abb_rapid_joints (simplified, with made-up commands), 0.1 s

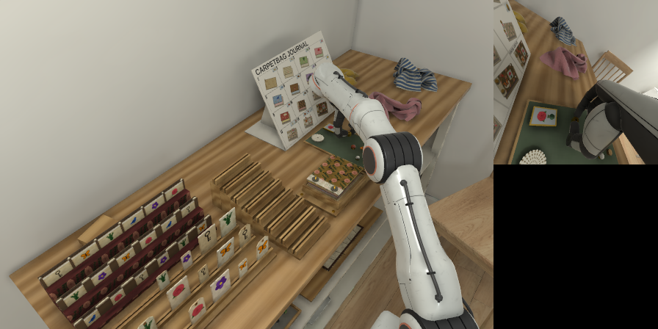R joints 39 49 51 -64 90 61, 565 -569 826, 0 0 -100, -47 -88 0, 2, tips 25 50 154, 26 82 157, 9 63 90, -14 59 81, -31 59 73. Torso joints 326. Base. Camera 92 474 1634, 52 -56 -65, -75 -66 -3
MoveAbsJ [38.8,48.8,51.0,-64.2,90.2,60.8], v10, fine, tool0;
g_MoveTo 1.5;
Set_thumb [24.7,49.5,154.5];
Set_index [25.6,82.0,156.5];
Set_middle [9.1,62.6,90.4];
Set_ring [-13.7,58.6,80.7];
Set_little [-30.9,58.9,73.0];
Set_torso [325.7];
Set_base [0.0,0.0,0.0];

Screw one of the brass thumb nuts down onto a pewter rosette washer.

MoveAbsJ [38.8,48.7,51.0,-64.1,90.1,60.2], v10, fine, tool0;
g_MoveTo 0.0;
Set_thumb [24.8,51.6,153.2];
Set_index [26.0,79.9,156.1];
Set_middle [9.1,63.2,93.0];
Set_ring [-14.8,59.8,82.2];
Set_little [-29.8,57.9,75.1];
Set_base [0.1,0.0,0.0];
